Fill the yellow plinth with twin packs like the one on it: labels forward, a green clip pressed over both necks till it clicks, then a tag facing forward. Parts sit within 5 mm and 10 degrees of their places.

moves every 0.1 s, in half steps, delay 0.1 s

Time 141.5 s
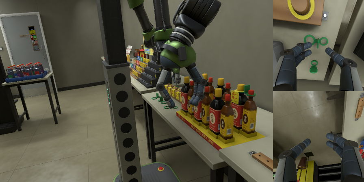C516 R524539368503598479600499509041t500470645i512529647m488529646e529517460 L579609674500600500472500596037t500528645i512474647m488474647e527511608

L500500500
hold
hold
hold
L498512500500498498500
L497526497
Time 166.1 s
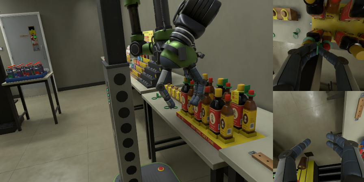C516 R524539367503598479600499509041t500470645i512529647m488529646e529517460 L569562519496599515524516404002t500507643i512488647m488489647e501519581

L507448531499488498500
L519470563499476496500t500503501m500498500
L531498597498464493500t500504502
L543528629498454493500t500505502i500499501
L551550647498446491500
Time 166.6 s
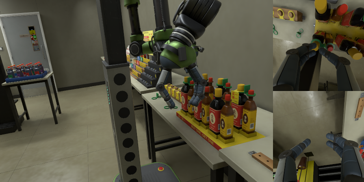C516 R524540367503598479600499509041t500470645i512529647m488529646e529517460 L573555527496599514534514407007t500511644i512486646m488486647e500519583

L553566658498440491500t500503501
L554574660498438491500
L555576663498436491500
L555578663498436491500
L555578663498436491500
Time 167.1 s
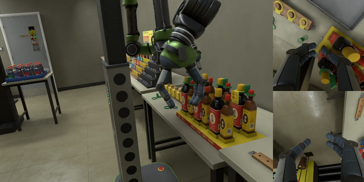C516 R524539367503598479600499509041t500470645i512529647m488529646e529517460 L585566556496600509568509427012t500515645i512485647m488486647e492519585

L555580663498436491500
L555578663498436491500
L555578663498436493500
L557578663498436493500
L557578663498436493500
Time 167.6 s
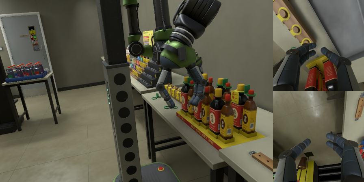C516 R524540367503598479600499509041t500470645i512529647m488529646e529517460 L597582587497600505593504463012t500515645i512486647m488486647e497519583

L557578663498436493500
L555576663497436495500
L552572654497440497500
L547564638499446498500
L536550608499458498500
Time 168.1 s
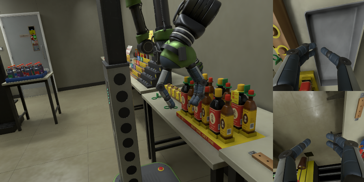C516 R524540367503598479600499509041t500470645i512529647m488529646e529517460 L610597618499600500600501506012t500515645i512486647m488486647e515517589

L526534577500470498500
L514518543
hold
L500502506
hold
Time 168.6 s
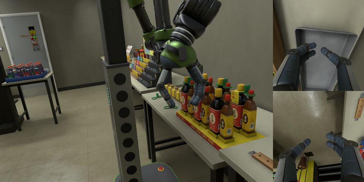C516 R524539368503598479600499509041t500470645i512529647m488529646e529517460 L616605633499600500597501526012t500515645i512486647m488486647e527513596

hold
hold
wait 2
L500500500
hold
hold
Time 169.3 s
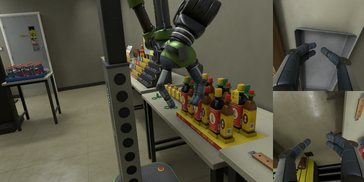C516 R524539368503598479600499509041t500470645i512529647m488529646e529517460 L616605633500600500597500526012t500515645i512486647m488486647e528513597

hold
hold
L498498500 B501503500
B503513500
B506528500
B510542501
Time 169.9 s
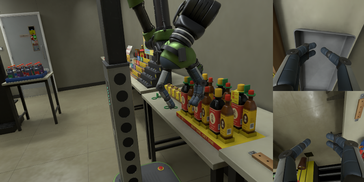C516 R524540369503598480600499509041t500470645i512529647m488529646e529517462 L616604635500600501597500526012t500515645i512486647m488486647e528513598

B512553501
L497506512 B514560501
B514562501
B514559501
B512552501
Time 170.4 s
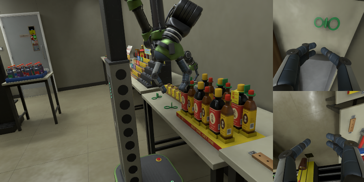C516 R524539402503598479600499509041t500470645i512529647m488529646e528517490 L615605667500600499597500526012t500515645i512486647m488486647e527513626

B510542500
B507529500
B504515500
hold
hold
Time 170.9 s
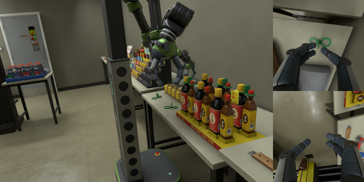C516 R523539418503598479600499509041t500470645i512529647m488529646e528517509 L614605684500600499597500526012t500515645i512486647m488486647e526513646

hold
hold
hold
hold
L499510504 B500500500
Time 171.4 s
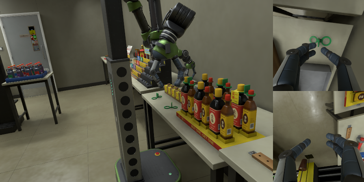C516 R523540416503598479600499509041t500470645i512529647m488529646e528517509 L614605683500600500597500526012t500515645i512486647m488486647e526513646

L501518498
L502526494
L502528494
L501520496
hold
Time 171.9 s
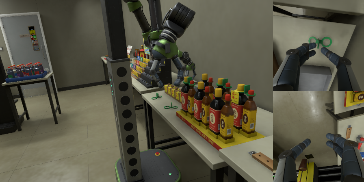C516 R523540416503598479600499509041t500470645i512529647m488529646e528517509 L615609682500600500597500526012t500515645i512486647m488486647e528512647

L498504501
hold
hold
hold
L499510498
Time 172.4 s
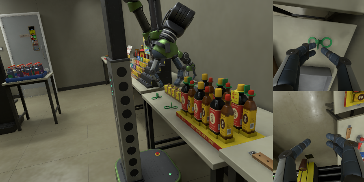C516 R523539417503598479600499509041t500470645i512529647m488529646e528517509 L615610682500600500597500526012t500515645i512486647m488486647e529512647

L499524498501502498500
L497536497
L496540499
L498536499
L498530499
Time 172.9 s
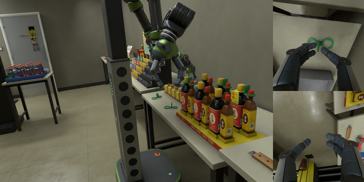C516 R523539417503598479600499509041t500470645i512529647m488529646e528517509 L615615682500600500597500525012t500515645i512486647m488486647e532510648

L500518500
hold
hold
hold
hold
Lt500497500i500505500m500505500
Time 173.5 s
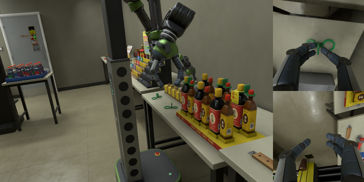C516 R523539417503598479600499509041t500470645i512529647m488529646e528517509 L615619682500600500597500525012t500515645i512486647m488486647e536508650

L496498501499500502500t500496500i500506500
Lt500496500i500506500m500505500
Lt500496501i500506500m500506500
Lt500496501i500506500m500506500
L498496499t500494498i500506498m500505498
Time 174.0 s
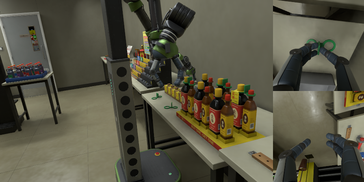C516 R523539417503598479600499509041t500470645i512529647m488529646e528517509 L615618682500600500597500525002t500511646i512492647m488491647e537508650

L498486499t500480488i500516491m500515492
L499472498498506499500t500469478i500525484m500524485
L504458493499520498500t500467475i500528482m500528483
L508448484499542498500t500468477i500529483
L514446471499568496500t500469478m500528483
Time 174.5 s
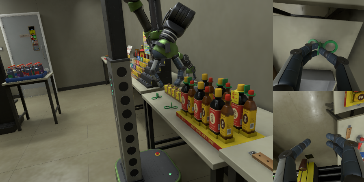C516 R523539417503598479600499509041t500470645i512529647m488529646e528517509 L615614681500600500598500520000t500508644i512493646m488493646e533510649

L520444462500588494500t500469479
L524448457500602492500
L526450455500608492500
L526454455501612490500
L526454455501612490500
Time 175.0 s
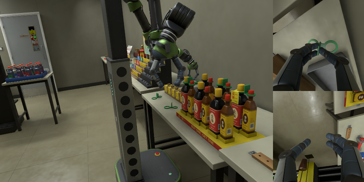C516 R523539417503598479600499509041t500470645i512529647m488529646e528517509 L620603672503600499588497453000t500508644i512493646m488493646e531511648

L524456455503612490500
L524458455505610489500
L522460454507610489500
L524458455507610489500
L524458455509610490500
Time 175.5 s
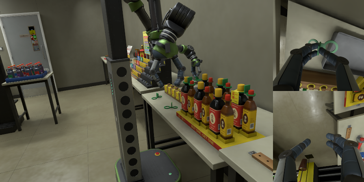C516 R523539417503598479600499509041t500470645i512529647m488529646e528517509 L624596664509600498537495407000t500508644i512493646m488493646e538507650

L524458455509610488500
L522460456511608488500
L522460456512608487500
L522460456514608487500
L522460454516608486500
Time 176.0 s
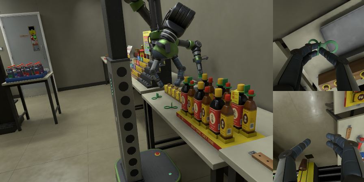C516 R523540417503598479600499509041t500470645i512529647m488529646e528517509 L629587654517599496457504410000t500508644i512493646m488493646e550500649

L522460454518608486500
L522458454520608487500
L524458457522608487500
L524456457522608487500
L526456457524606488500t500470480i500529482m500529483
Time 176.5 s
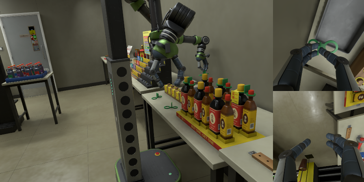C516 R523540417503598479600499509041t500470645i512529647m488529646e528517509 L634580645523597495411518458000t500508644i512493646m488493646e555498643

L530452456523606490500
L532448457523606491500
L532442457522608495500
L532434457521608497500
L530426456520608501500
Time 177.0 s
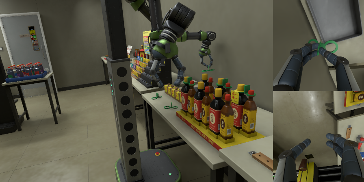C516 R523540417503598479600499509041t500470645i512529647m488529646e528517509 L640570636525597492409526531000t500508644i512493646m488493646e557497635

L526414455517608505500
L522404454516606510500
L519402457511598513500
L518406461507586514500
L514424471503566513500
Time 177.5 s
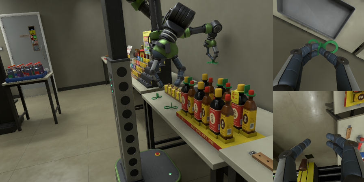C516 R523540417503598479600499509041t500470645i512529647m488529646e528517509 L645553627513598488452517586000t500508644i512493646m488493646e560495627

L509446482501546511500
L504468491500526506500
hold
hold
hold
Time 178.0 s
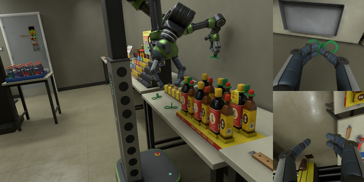C516 R523540417503598479600499509041t500470645i512529647m488529646e528517509 L647544623504599487475513596000t500508644i512493646m488493646e563491624

hold
hold
Lt500470481i500530482m500529482
L495498503
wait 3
L496500501
hold
hold
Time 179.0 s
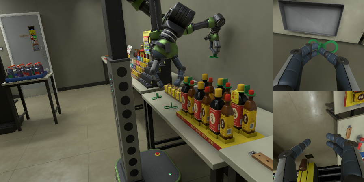C516 R523540417503598479600499509041t500470645i512529647m488529646e528517509 L646545624504599487475513596000t500508644i512493646m488493646e563491624

B499498500
B494494500
B488487500
B481479500
B475471500
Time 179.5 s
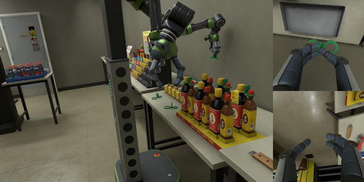C516 R522539414503598479600499509041t500470645i512529647m488529646e526517506 L645545621504599487475514596000t500508644i512493646m488493646e561491621

B468465500
B463460500
B459456500
B457452500
B454449500
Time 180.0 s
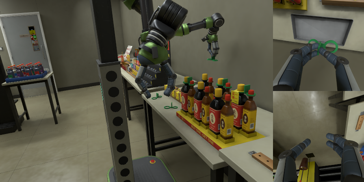C516 R509540389503598479600499509041t500470645i512529647m488529646e515517484 L632545595504599487475513596000t500508644i512493646m488493646e550492599

B453447500
B451446500
B452446500
Li500530481m500530481 B453447500
B455450500
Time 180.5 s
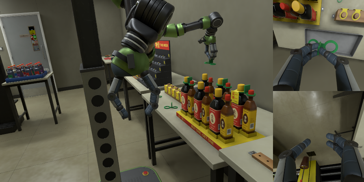C516 R492540355503598479600499509041t500470645i512529647m488529646e498517451 L615544562504599487475513596000t500508644i512493646m488493646e533491567

B458454501
B462458501
B467463500
B472469499
B478476500
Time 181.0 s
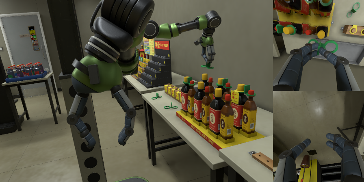C516 R479540329503598479600499510041t500470645i512529647m488529646e484517424 L602544536504599487475513596000t500508644i512493646m488493646e519491539

B484482500
B490490500
hold
Lt500471482
hold
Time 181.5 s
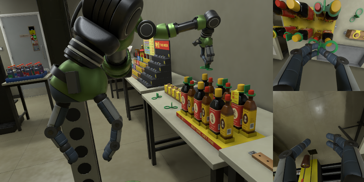C516 R475540321503598479600499510041t500470645i512529647m488529646e479517414 L597544528504599487475513596000t500508644i512493646m488493646e514491529

hold
hold
hold
hold
hold
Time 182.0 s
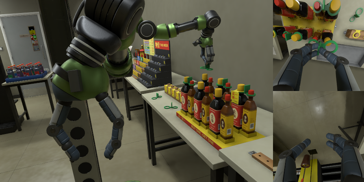C516 R475540321503598479600499510041t500470645i512529647m488529646e479517414 L598545528504599487475513596000t500508644i512493646m488493646e514491529

hold
hold
hold
hold
hold
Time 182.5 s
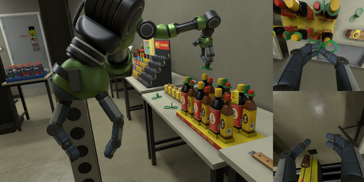C516 R475539322503598479600499510041t500470645i512529647m488529646e479517414 L598545529504599487475514596000t500508644i512493646m488493646e514491529

L501508496
L505518495
L510526492500502500500
L510526492
L506518493
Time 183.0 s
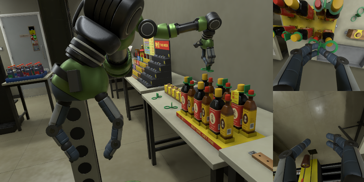C516 R475540322503598479600499510041t500470645i512529647m488529646e479517414 L599548528504599487476513596000t500508644i512493646m488493646e515490529

hold
hold
hold
hold
hold
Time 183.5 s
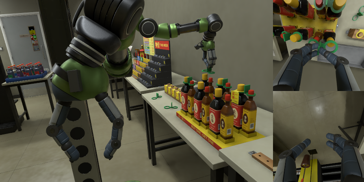C516 R475540321503598479600499510041t500470645i512529647m488529646e479517414 L600549527504599487476513596000t500508644i512493646m488493646e516489528

L495506505498500501500
L492514506494498500500i500531480
L490526506
L491534504
L493534504498498499500
L495532503
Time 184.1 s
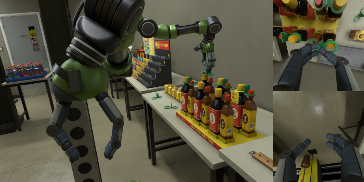C516 R475540322503598479600499510041t500470645i512529647m488529646e479517414 L599554527503599485475516596000t500508644i512493646m488493646e516490529

L498528501
L498524501
L498516501
hold
hold
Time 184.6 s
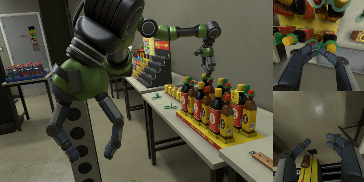C516 R475540322503598479600499510041t500470645i512529647m488529646e479517414 L599559527503599484475516595000t500508644i512493646m488493646e516489529

L496500501
hold
hold
L498506501
L498516501
L498522501
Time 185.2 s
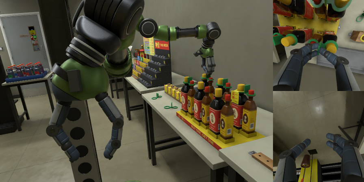C516 R475540322503598479600499510041t500470645i512529647m488529646e479517414 L599560527503599484474516595000t500508644i512493646m488493646e516489529

L498524501
L496526501
L496532501
L495538503t500472483m500530480
L495544503t500468478i500528483m500527484
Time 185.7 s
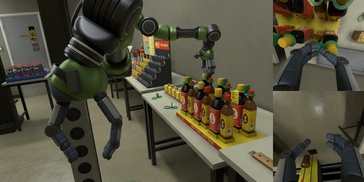C516 R474540321503598479600499510041t500470645i512529647m488529646e479517414 L599562527504599485475516595000t500508644i512493646m488493646e517488529

hold
hold
hold
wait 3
L491528504
L491516504
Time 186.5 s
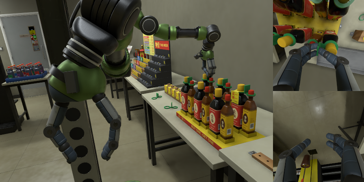C516 R474540321503598479600499510041t500470645i512529647m488529646e479517414 L600563527505599484475517595000t500506642i512492646m488491646e519486529

L491506502
L493498502
L495494503
L496492501
hold
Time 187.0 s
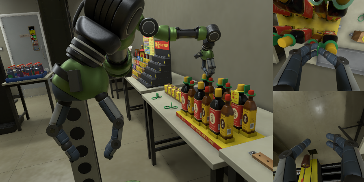C516 R475540322503598479600499510041t500470645i512529647m488529646e479518414 L599562527504599484474516595000t500507643i512492646m488492646e517489529

hold
L496494501
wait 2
L498496501t500476485i500522489m500522489
L498494501t500491496i500508497m500508497
L496480501t500501500i500499500m500499500
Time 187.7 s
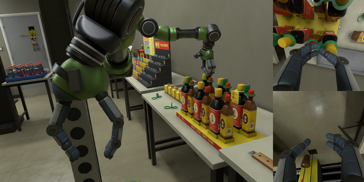C516 R475539322503598479600499510041t500470645i512529647m488529646e479517414 L599562527503599484474516595000t500507643i512492646m488492646e517489529

L495464503t500502500i500498500m500498500
L497452510499492502500t500502499i500497499m500497499
L496450524498482501500
L495466552497460503500t500503501i500496500m500497500
L494486579497438503500t500503502m500497501
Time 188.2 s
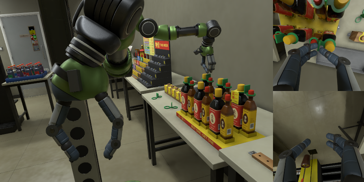C516 R475540321503598479600499510041t500470645i512529647m488529646e479517414 L599556528503599484471516594004t500511643i512489646m488489646e516489530

L489510605497416505500t500504502i500497501
L484532616495402505500
L474548615493396504500
L463560608493392502500m500499500
L451566599493390502500
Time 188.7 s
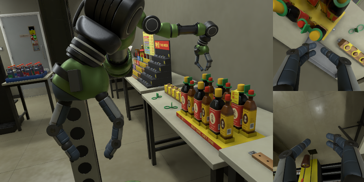C516 R475539322503598479600499510041t500470645i512529647m488529646e479517414 L598558547510598485426517565011t500515645i512486647m488486646e521485541

L443568591491390504500
L438564585490390506500
L435558582488390507500
L434552580487390509500
L430548577487390511500
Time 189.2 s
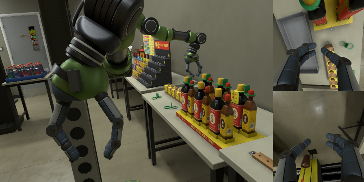C516 R475540322503598479600499510041t500470645i512529647m488529646e479517414 L589571566517598489401516496012t500515645i512486647m488486646e517487554

L430544577486390513500
L431542575486390515500
L431540575486392515500
L431540573486392515500
L431538573488390515500
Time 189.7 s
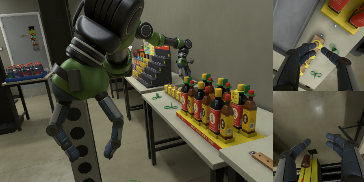C516 R475539322503598479600499510041t500470645i512529647m488529646e479517414 L577580581515599493431505428012t500515645i512486647m488486646e508492565

L431538573490390514500
L433538574490390514500
L432538571491390512500
L432538571493390513500
L432540571493390511500
